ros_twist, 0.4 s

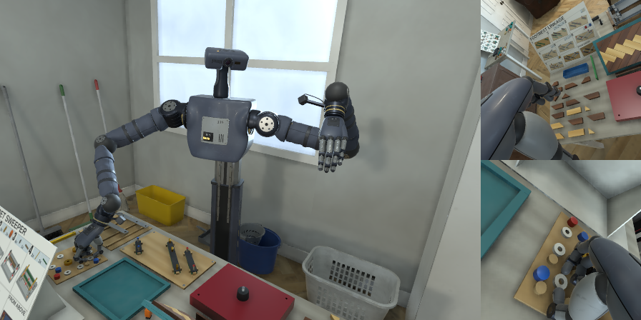R 531 -330 1, 0 0 -100, 92 -39 0, 10, tips 17 30 106, 18 65 107, 6 43 75, -10 40 66, -21 39 59. L 408 454 470, 0 0 -100, -100 0 0, 96, tips 15 12 123, 21 -106 124, 4 -106 125, -13 -107 122, -28 -104 102. Base. Camera 1260 415 718, -92 -24 -30, -27 96 6

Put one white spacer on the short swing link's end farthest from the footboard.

right_twist: {linear: {x: 0.000, y: 0.000, z: 0.000}, angular: {x: 0.00, y: 0.00, z: 0.00}}
right_gripper: {position: 0.005}
right_thumb: {thumb_x: 0.000, thumb_y: 0.000, thumb_z: 0.000}
right_index: {index_x: 0.000, index_y: -0.012, index_z: 0.000}
right_middle: {middle_x: 0.000, middle_y: 0.000, middle_z: 0.000}
right_ring: {ring_x: 0.000, ring_y: 0.000, ring_z: 0.000}
right_little: {little_x: 0.000, little_y: 0.000, little_z: 0.000}
left_twist: {linear: {x: 0.000, y: 0.000, z: 0.000}, angular: {x: 0.00, y: 0.00, z: 0.00}}
left_gripper: {position: 0.096}
left_thumb: {thumb_x: 0.000, thumb_y: 0.000, thumb_z: 0.000}
left_index: {index_x: 0.000, index_y: 0.000, index_z: 0.000}
left_middle: {middle_x: 0.000, middle_y: 0.000, middle_z: 0.000}
left_ring: {ring_x: 0.000, ring_y: 0.000, ring_z: 0.000}
left_little: {little_x: 0.000, little_y: 0.000, little_z: 0.000}
cmd_vel: {linear: {x: 0.000, y: 0.000}, angular: {z: 0.000}}
